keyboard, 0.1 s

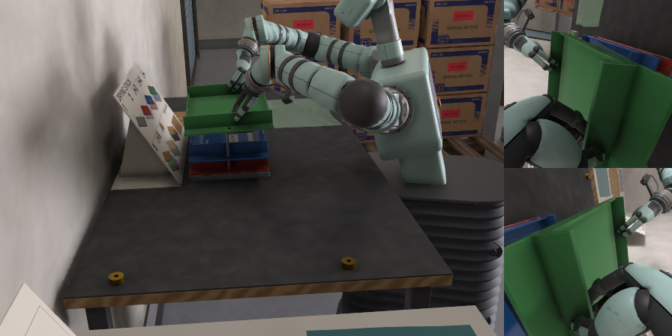R -74 416 1595, -54 84 -4, 6 0 -100, 0, tips 14 32 103, 19 44 103, 2 45 103. L -53 415 1302, -55 84 -4, 6 0 -100, 0, tips 15 -33 103, 19 -45 104, 4 -46 103. Base. Camera 1444, -1 39 92, 100 3 0

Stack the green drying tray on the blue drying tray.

R> a1 w16 x1 L> a1 w16 x1
